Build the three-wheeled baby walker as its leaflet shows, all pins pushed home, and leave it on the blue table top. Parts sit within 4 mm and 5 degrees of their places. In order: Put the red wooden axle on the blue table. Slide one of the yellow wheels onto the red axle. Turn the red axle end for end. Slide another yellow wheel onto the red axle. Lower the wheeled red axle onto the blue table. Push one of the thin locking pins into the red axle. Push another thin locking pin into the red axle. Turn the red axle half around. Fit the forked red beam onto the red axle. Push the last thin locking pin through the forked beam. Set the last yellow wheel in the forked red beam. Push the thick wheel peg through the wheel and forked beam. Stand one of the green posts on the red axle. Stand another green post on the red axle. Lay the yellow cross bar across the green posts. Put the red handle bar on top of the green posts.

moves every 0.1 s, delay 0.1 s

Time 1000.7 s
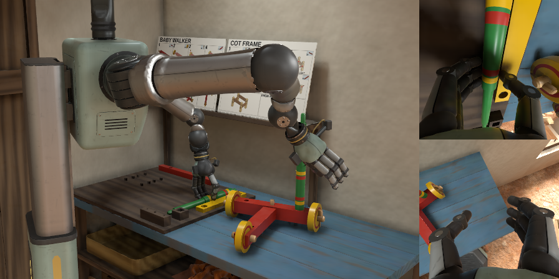C513 R582604600561577522542492410065t500458645i523541647m500541647r477541647e529523514 L499669744517598486571478433029t500527645i523478647m500480647r477480647e428553750

Li500506500m500499500r500499500
Li500505500
Lt500496499i500502499m500503499r500503499
Lt500494499i500502499m500504499r500504499
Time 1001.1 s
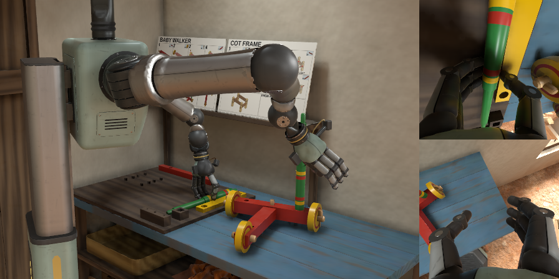C513 R582604600561577522542492410065t500458645i523541647m500541647r477541647e529523514 L499669744517598486571478433030t500528645i523483647m500480647r477480647e428553750

Lm500504499
hold
Li500503499
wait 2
L499494500
L499487500
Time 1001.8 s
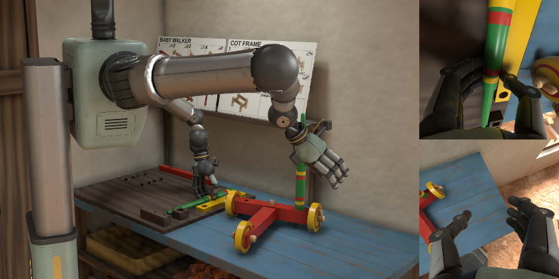C513 R582604600561577522542492410065t500458645i523541647m500541647r477541647e529523514 L499669744517597486570478433027t500527645i523483647m500482646r477481646e428553750

L501478499499499500500t500494498i500503499m500504499r500503499
L501473498498498499500t500495498i500503499r500503499
L503476496494495499500t500495499m500503500r500503500
L504481495490492498500t500502502i500499501m500499501r500499501
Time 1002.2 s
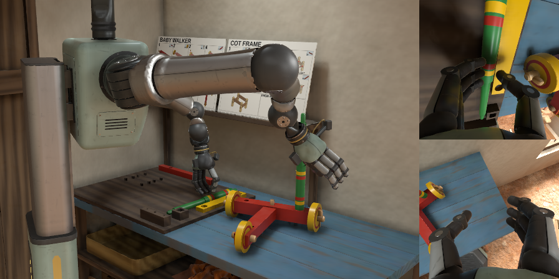C513 R582604600561577522542492410065t500458645i523541647m500541647r477541647e529523514 L500661744518597485571477434018t500521643i523486646m500485646r477484646e425549752

L503489496493494498500t500499502i500502501m500502501r500502501
Lt500498502i500503501m500504501r500503501
L500499499t500496500i500504500r500504500
L499499499t500495500i500505500m500505500r500505500
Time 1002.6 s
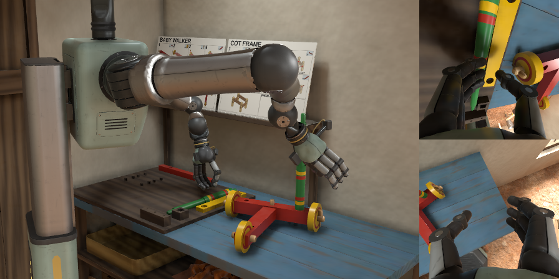C513 R582604600561577522542492410065t500458645i523541647m500541647r477541647e529523514 L501656742521595477576470442015t500520645i523487647m500487647r477486647e422548752

Lt500494500i500505500m500506500r500505500
Li500505500m500506500r500505500
Lt500495500i500505500r500505500
L501498501t500500499i500495500m500494500r500496500
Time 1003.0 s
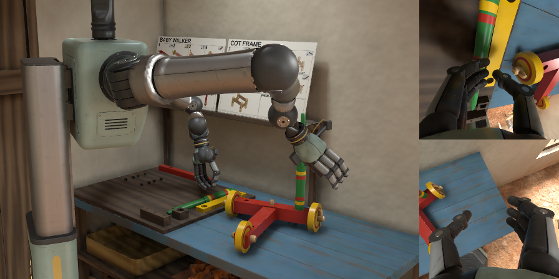C513 R582604600561577522542492410065t500458645i523541647m500541647r477541647e529523514 L501656742521595477576470442004t500515645i523493647m500493647r477491647e422548752

L506492507501501500500t500504500i500490500m500489500r500491500
L513484515503502500500t500509500i500487500m500486500r500488500
L519476524505505501500t500511500i500487500m500487500r500488500
L517475525506507502500t500512500i500487500m500488500r500488500
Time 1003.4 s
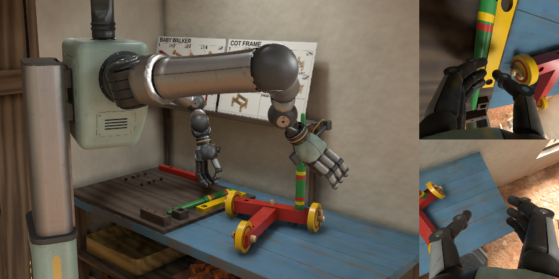C513 R582604600561577522542492410065t500458645i523541647m500541647r477541647e529523514 L504653746521596479575471440013t500516645i523486647m500486647r477485647e424547752

L497493504506507502500t500512500i500488500m500488500r500488500
L477514484505505502500t500511500i500490500m500490500r500490500
L473525478503503501500i500493500
L481527481
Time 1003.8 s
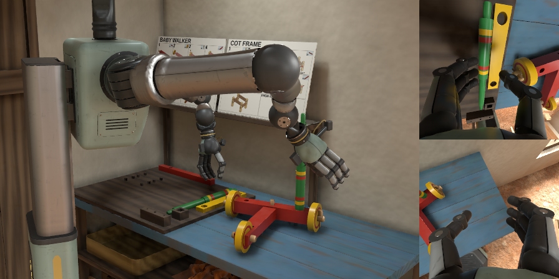C513 R582604600560577522542492410065t500458645i523541647m500541647r477541647e529523514 L504650749516598485569478431040t500529645i523472647m500471647r477472647e426545752

L491525488
L499518495r500499500
L501509498
hold
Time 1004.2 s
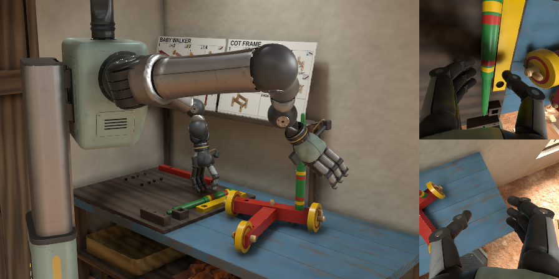C513 R582604600561577522542492410065t500458645i523541647m500541647r477541647e529523514 L499661744516598486569479430047t500534645i523468647m500468647r477468647e425550752

hold
hold
hold
L500500500
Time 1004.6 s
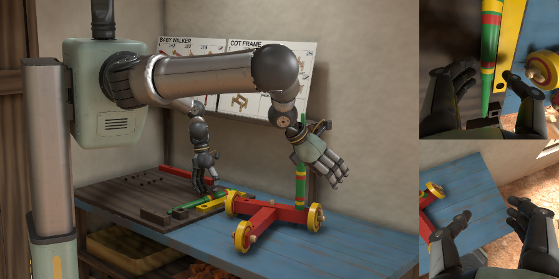C513 R582604600561577522542492410065t500458645i523541647m500541647r477541647e529523514 L499661744516598486569479431048t500534645i523468647m500468647r477468647e425550751

L501506499
L501512498
L501514498
L500513498
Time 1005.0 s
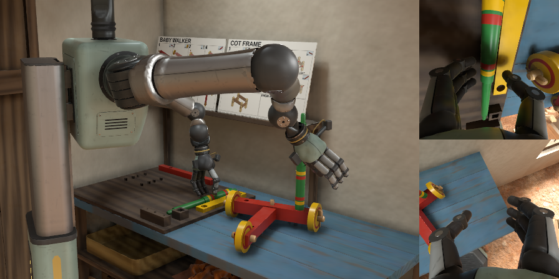C513 R582604600561577522542492410065t500458645i523541647m500541647r477541647e529523514 L500664743516598486569479431048t500534645i523468647m500468647r477468647e427551751

L500510499
L500505499
L499502499
L499500499
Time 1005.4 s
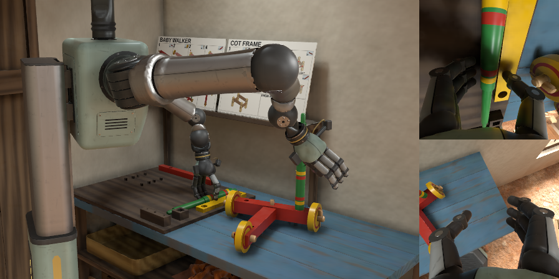C513 R582604600561577522542492410065t500458645i523541647m500541647r477541647e529523514 L500669743516598486569479431048t500534645i523468647m500468647r477468647e429554750

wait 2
Lt500498500i500502500m500503500r500502500
Lt500495500i500505500m500506500r500505500
Li500505500r500505500
Lt500495500i500505500m500506500r500505500
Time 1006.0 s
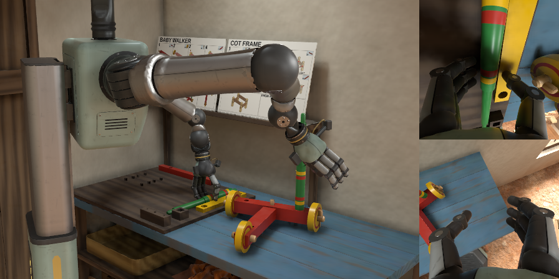C513 R582604600561577522542492410065t500458645i523541647m500541647r477541647e529523514 L500669743516598486569479431044t500532645i523470647m500471647r477470647e429554750

Lt500495500i500505500m500506500r500505500
Lt500495500i500505500m500506500r500505500
Lt500495500i500505500m500506500r500505500
Lt500495500i500505500m500501500r500505500
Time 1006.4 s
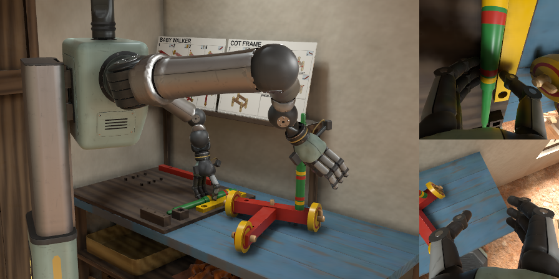C513 R582604600561577522542492410065t500458645i523541647m500541647r477541647e529523514 L500669743516598486569478431033t500528645i523476647m500477647r477476647e428554750

Lt500494500i500505500m500500499r500505500
Li500505500r500501500
Lt500494499i500500499
Lt500493499i500500499
Lt500498499i500502499r500502499
Lt500490497i500508499m500505499r500507498
Lt500481492i500513496m500510497r500513496
Lt500475489i500516495m500513496r500515495
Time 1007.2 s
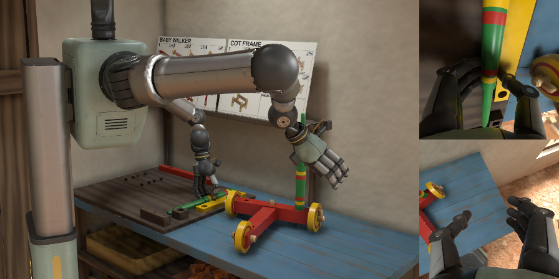C513 R582604600561577522542492410065t500458645i523541647m500541647r477541647e529523514 L500669743516598485569478431028t500524645i523479647m500478646r477478647e428554750

hold
hold
L499494499
L499487499500500500500r500514495
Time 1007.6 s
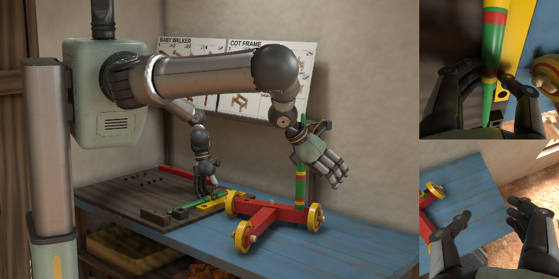C513 R582604600561577522542492410065t500458645i523541647m500541647r477541647e529523514 L500669743516598485569478431024t500522644i523480647m500480646r477480647e428554750

L501478499499499499500
L501473499497498499500
L502475497494495499500
L505479495490492498500
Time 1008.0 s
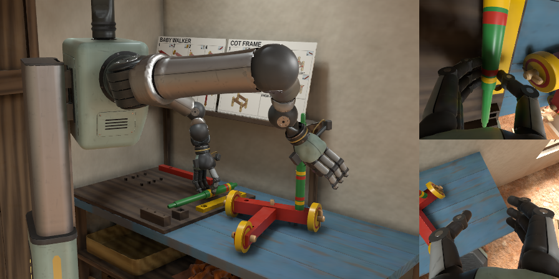C513 R582604600561577522542492410065t500458645i523541647m500541647r477541647e529523514 L500661743517597484570476432024t500522644i523480647m500480646r477480647e425550751

L507484493487490497500
L508486493486489497500
L508486492486489498500
L509484491485489498500
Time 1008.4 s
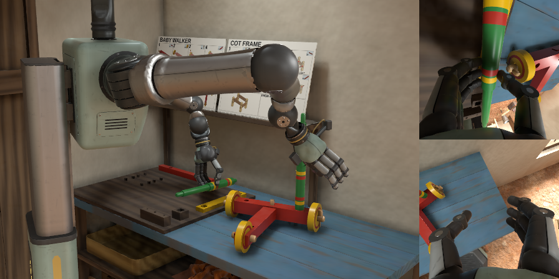C513 R582604600561577522542492410065t500458645i523541647m500541647r477541647e529523514 L503654740524592470577463448024t500522644i523480647m500480646r477480647e422549752

L509483490484489498500
L510482490484490499500
L511482490484490500500
L512482489484491500500
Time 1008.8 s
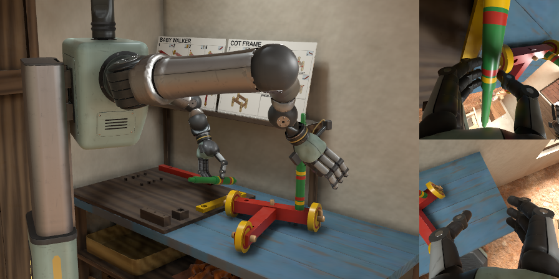C513 R582604600561577522542492410065t500458645i523541647m500541647r477541647e529523514 L508646736532583454583452471024t500522644i523480647m500480646r477480647e420550752

L512481489484491500500e503501499
L511481488484491500500
L511480488484492500500
L511481488483492501500
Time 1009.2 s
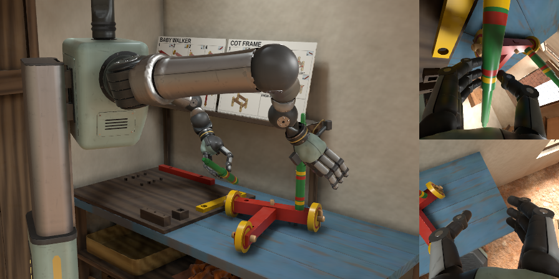C513 R582604600561577522542492410065t500458645i523541647m500541647r477541647e529523514 L514638731539570440586449496024t500522644i523480647m500480646r477480647e420551752

L512481488483493502500
L512482488483494502500
L512481488483494502500
L512481488482494503500
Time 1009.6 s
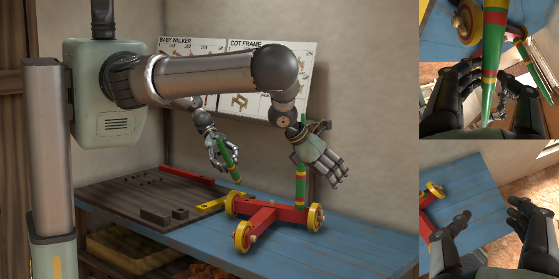C513 R582604600561577522542492410065t500458645i523541647m500541647r477541647e529523514 L519630726544554428587453518024t500522644i523480647m500480646r477480647e421554751

L512481488482495503500
L511482488482495503500
L510483489483495503500
L510484489482496503500
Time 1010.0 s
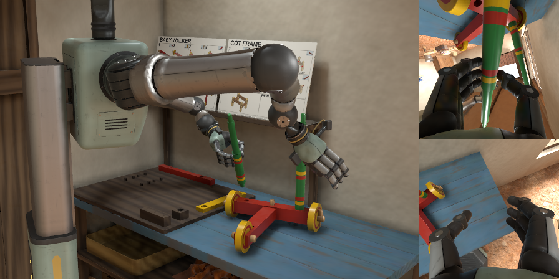C513 R582604600561577522542492410065t500458645i523541647m500541647r477541647e529523514 L525622721548536420587465536024t500522644i523480647m500480646r477480647e423559750

L510484490482497503500
L509486490482498504500
L508487491482499504500t500478491m500512496
L507489492482499504500
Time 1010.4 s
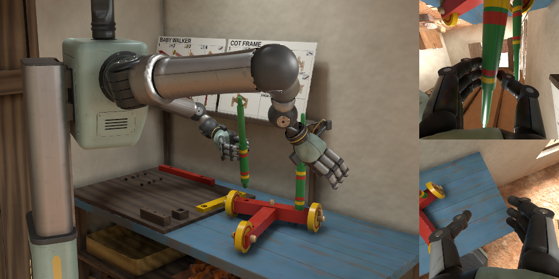C513 R582604600561577522542492410065t500458645i523541647m500541647r477541647e529523514 L529615716550517415586482548024t500522644i523480647m500480646r477480647e425565747

L506497493486499503500
L504506494490499502500
L501512496495499501500
L499514498498500500500
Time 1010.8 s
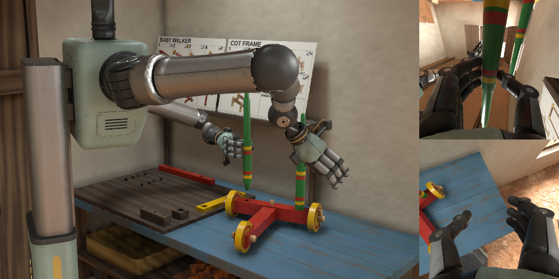C513 R582604600561577522542492410065t500458645i523541647m500541647r477541647e529523514 L532614714551501414586498551024t500522644i523480647m500480646r477480647e428572744

L499508499
L499502499
hold
hold
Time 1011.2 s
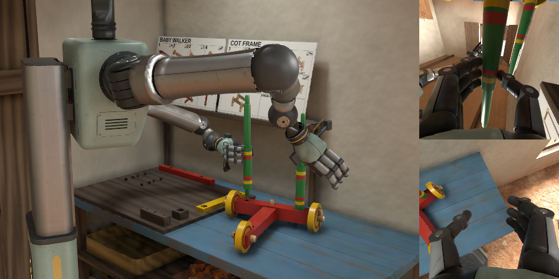C513 R582604600561577522542492410065t500458645i523541647m500541647r477541647e529523514 L532618713551499414586499551024t500522644i523480647m500480646r477480647e430574742

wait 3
L499500499
L499501500
L499502500501500501500
L499503499
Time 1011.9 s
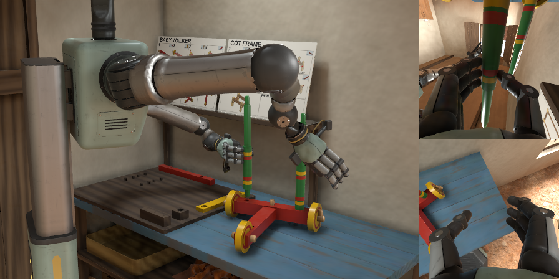C513 R582604600561577522542492410065t500458645i523541647m500541647r477541647e529523514 L532619714551499414586499551024t500522644i523480647m500480646r477480647e430574742

L499504499
L499505500500500501500
L499504500
L499504500
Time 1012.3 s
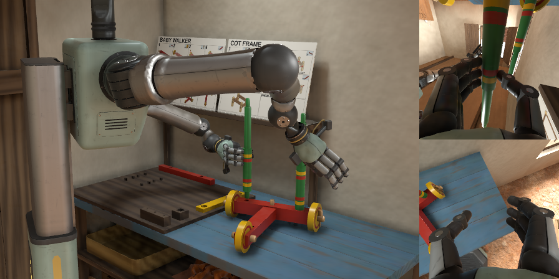C513 R582604600561577522542492410065t500458645i523541647m500541647r477541647e529523514 L532621714551501414586500551024t500522644i523480647m500480646r477480647e432574742

L499505499501500500500
L499505499
L499504499
L498504499
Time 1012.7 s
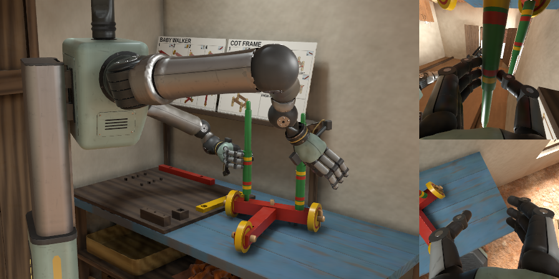C513 R582604600561577522542492410065t500458645i523541647m500541647r477541647e529523514 L533624714551502414586500551024t500522644i523480647m500480646r477480647e433575741

L498504499
L499504499
L500504499
L499504499
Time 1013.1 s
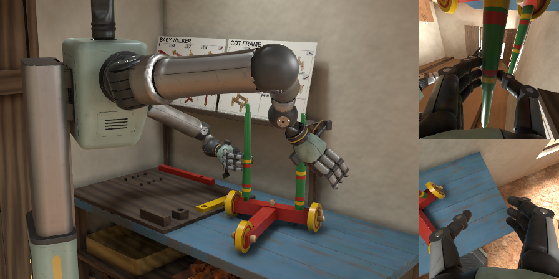C513 R582604600561577522542492410065t500458645i523541647m500541647r477541647e529523514 L532626714551502414586500551024t500522644i523480647m500480646r477480647e434575740

L499504499
L499505499
L499504499
L499503499
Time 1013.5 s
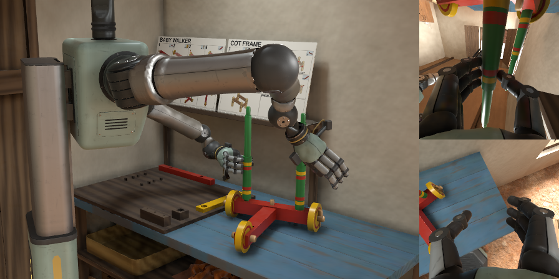C513 R582604600561577522542492410065t500458645i523541647m500541647r477541647e529523514 L532629714551502414586500551024t500522644i523480647m500480646r477480647e435576739

L499503499
L499502499
hold
hold
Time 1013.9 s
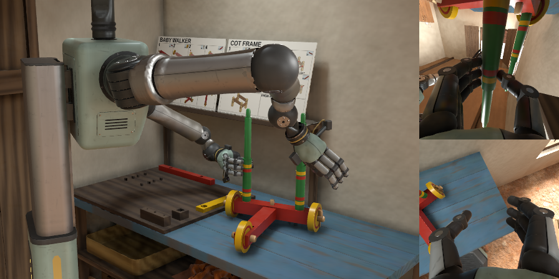C513 R582604600561577522542492410065t500458645i523541647m500541647r477541647e529523514 L532630714551502414586499551024t500522644i523480647m500480646r477480647e436577739

L499500499t500488496i500508497m500507497r500508497
Lt500499500i500501500m500501500r500501500
Lt500501500i500499500m500499500r500499500
hold
Lt500500499i500499500m500499500r500499500
Lt500500499i500499500m500499500r500499500
Lt500504500i500495500m500495500r500495500
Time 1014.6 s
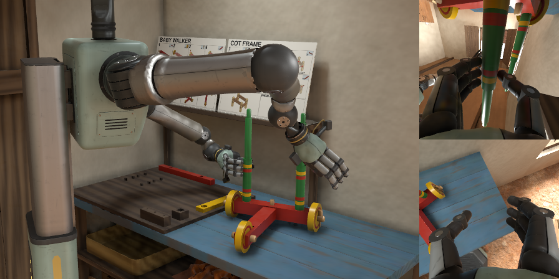C513 R582604600561577522542492410065t500458645i523541647m500541647r477541647e529523514 L532631714551502414586500551028t500524644i523478647m500478646r477478647e436577739

Lt500509500i500491500m500492500r500491500
Lt500512500i500489499m500489500r500489499
Lt500511500i500490499m500490500r500490499
Li500493500m500493500r500493500
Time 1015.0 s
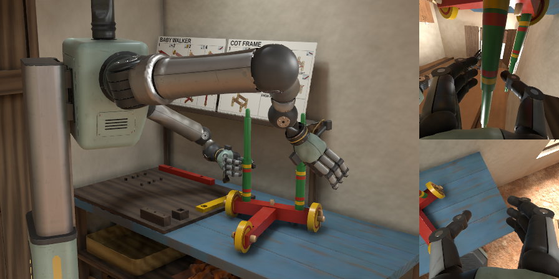C513 R582604600561577522542492410065t500458645i523541647m500541647r477541647e529523514 L532631714551502414586500551045t500532644i523469647m500470646r477469646e436577739

hold
hold
hold
hold
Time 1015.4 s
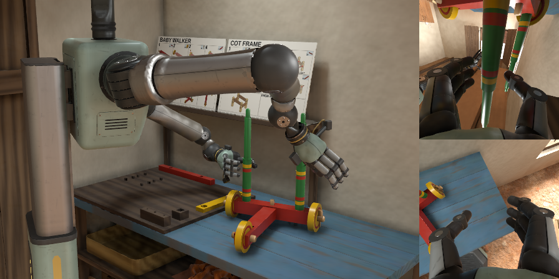C513 R582604600561577522542492410065t500458645i523541647m500541647r477541647e529523514 L532631714551502414586500551055t500537644i523464647m500465646r477464647e436577739

hold
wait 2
L496499503
L491499512
L487499520
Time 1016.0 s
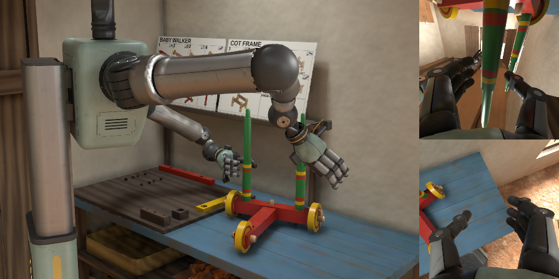C513 R582604600561577522542492410065t500458645i523541647m500541647r477541647e529523514 L532631715551502414586500551055t500538644i523464647m500465646r477464647e436577739

L484499525
L483499525500500501500
L485497522501499504500
L488496516501499508500
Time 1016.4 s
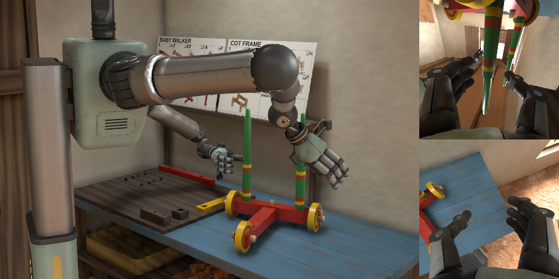C513 R582604600561577522542492410065t500458645i523541647m500541647r477541647e529523514 L526631725551502414586500551055t500538644i523464647m500465646r477464647e436574740

L491494510502499512500
L493493505503498515500
L495493502503497517500
L496493501503497518500
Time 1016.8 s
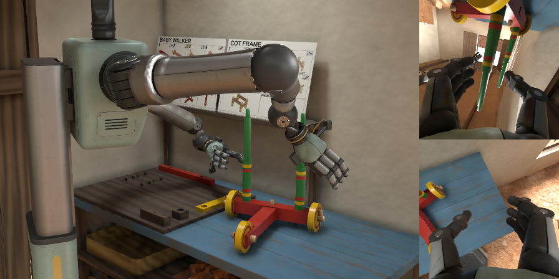C513 R582604600561577522542492410065t500458645i523541647m500541647r477541647e529523514 L522629731552514416583513553055t500538644i523464647m500465646r477464647e431568745

L496494501503497518500
L496496501503496518500
L496498501503495518500
L496499501504494517500
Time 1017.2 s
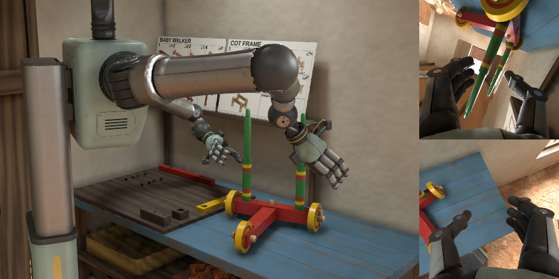C513 R582604600561577522542492410065t500458645i523541647m500541647r477541647e529523514 L521627732550531420574532559055t500538644i523464647m500465646r477464647e426562748

L496500502504494517500
L495502501504493517500
L495504501504492517500
L495504501504492517500
